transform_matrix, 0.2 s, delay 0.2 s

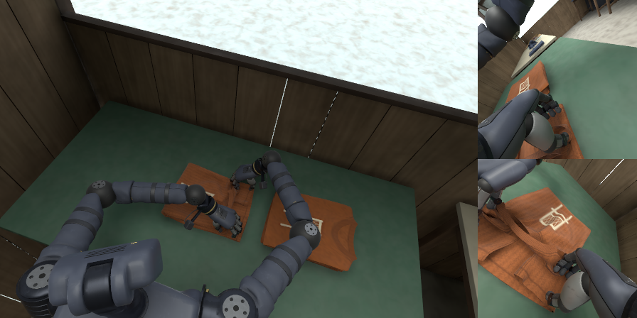R 607 -209 31, -1 -10 -100, 4 99 -10, 40, tips 15 20 124, 21 74 126, 4 75 125, -13 75 121, -28 76 109. L 396 -168 32, -3 -14 -99, 22 97 -14, 40, tips 15 -19 125, 21 -74 126, 4 -74 125, -12 -75 122, -28 -77 109. Base. Camera -34 -195 1078, 60 2 -80, 13 -99 7
right matrix: -0.999 0.040 -0.007 0.607 0.040 0.994 -0.099 -0.209 0.003 -0.099 -0.995 0.031; gripper: 0.040; thumb: 0.015 0.020 0.124; index: 0.021 0.074 0.126; middle: 0.004 0.075 0.125; ring: -0.013 0.075 0.121; little: -0.028 0.076 0.109
left matrix: -0.976 0.216 -0.029 0.396 0.218 0.966 -0.138 -0.168 -0.002 -0.141 -0.990 0.032; gripper: 0.040; thumb: 0.015 -0.019 0.125; index: 0.021 -0.074 0.126; middle: 0.004 -0.074 0.125; ring: -0.012 -0.075 0.122; little: -0.028 -0.077 0.109
base: 0.000 0.000 0.000

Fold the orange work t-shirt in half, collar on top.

right matrix: -0.999 0.049 -0.006 0.607 0.049 0.993 -0.111 -0.214 0.000 -0.111 -0.994 0.033; middle: 0.004 0.075 0.126; ring: -0.013 0.074 0.121; little: -0.027 0.076 0.109
left matrix: -0.978 0.207 -0.032 0.395 0.210 0.967 -0.145 -0.173 0.001 -0.148 -0.989 0.033; gripper: 0.041; thumb: 0.015 -0.018 0.124; little: -0.028 -0.077 0.110
